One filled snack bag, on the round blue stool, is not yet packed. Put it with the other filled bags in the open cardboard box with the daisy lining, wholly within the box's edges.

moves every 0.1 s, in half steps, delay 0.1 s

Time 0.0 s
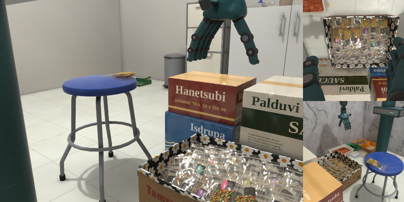C516 R543513416500600500424500565126t500424645i535574647m512574647r488574647l465574647

hold
R492500510500504500500t500503500i500496500m500496500r500496500l500496500
R482502527500510500500t500507500i500493500m500493500r500493500l500493500
R467504551500516500500t500510500i500490500m500490500r500490500l500490500
R453508573500524500500t500510499i500490499m500490499r500490499l500490499
R443508587500528500500t500509499i500496499m500496499r500496499l500496499
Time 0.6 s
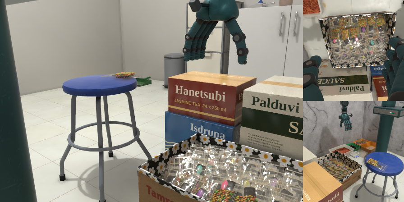C516 R539514423500600500430500571115t500432645i535565647m512565647r488565647l465565647

R441508594500530500500i500496500m500496500r500496500l500496500
R439508595500532500500t500500499i500498500m500498500r500498500l500498500
R439508598500532500500t500500499
R439508598500532500500t500501500i500499500m500499500r500499500l500499500
R437508599500532500500t500506502i500496501m500496501r500496501l500496501
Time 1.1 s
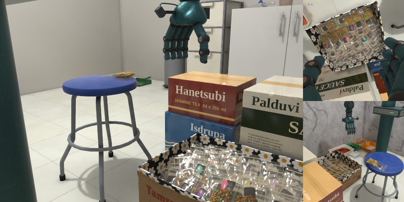C516 R522516449500600499453501588104t500437644i535559647m512559647r488559647l465559647

R437508596501532502500t500501500i500499500m500499500r500499500l500499500
R437508596503532501500t500504500i500498500m500498500r500498500l500498500
R439508595502532499500t500500499i500501500m500501500r500501500l500501500
R436508597500532500500
R437508596500532500500
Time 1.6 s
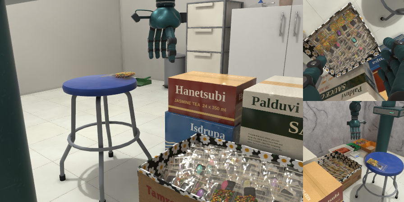C516 R508518470500600500477500597100t500440645i535558647m512558647r488558647l465558647

R437508596500532500500
R437510599500532500500
R439508598501532502500
R439510595503532501500
R437510596502532499500
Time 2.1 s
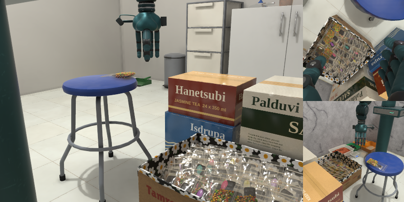C516 R493520494500600499504501600101t500439644i535559647m512559647r488559647l465559647

R439510598502532499500
R437512596500532500500
R439514595501530502500
R437518596501530502500
R442522593502530499500
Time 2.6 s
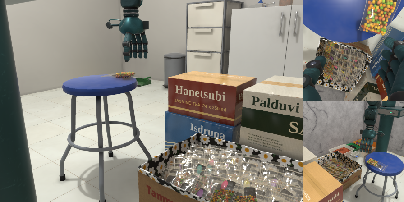C516 R478523518500600500530500595101t500439644i535559647m512559647r488559647l465559647

R446528583502530499500
R458530565502524499500
R472530544501518502500
R487522523
hold
